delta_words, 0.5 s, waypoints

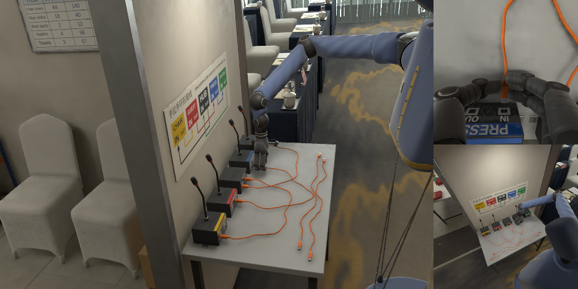R 126 1057 1789, -2 100 -3, -33 -4 -94, 5, tips 0 -17 159, 15 7 161, -15 13 160. Base. Camera 1085, -5 45 89, 99 10 0

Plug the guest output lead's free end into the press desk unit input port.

R left 4 away 1 tipaway 0 close 5t500518489i500485490m500485492 B500500500
